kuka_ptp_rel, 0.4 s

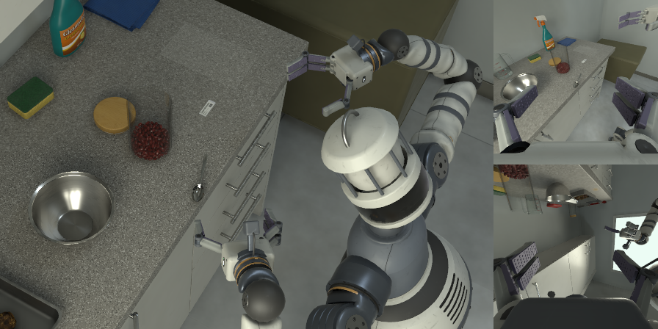R joints 153 95 86 134 139 41 -9, 299 -165 273, 49 86 -12, -86 50 9, 120. L joints 143 86 114 131 126 67 9, 283 183 271, 59 -69 -42, -78 -62 -8, 120. Torso joints 417. Camera -10 906 1588, 21 -53 -82, -88 -47 8

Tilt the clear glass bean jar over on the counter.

R: PTP_REL {A1 -0.28, A2 -0.05, A3 1.19, A4 0.97, A5 -5.49, A6 0.31, A7 9.20}
R: GRIP(94.0)
L: PTP_REL {A1 -0.45, A2 -2.31, A3 -1.34, A4 0.77, A5 -4.94, A6 -0.17, A7 4.79}
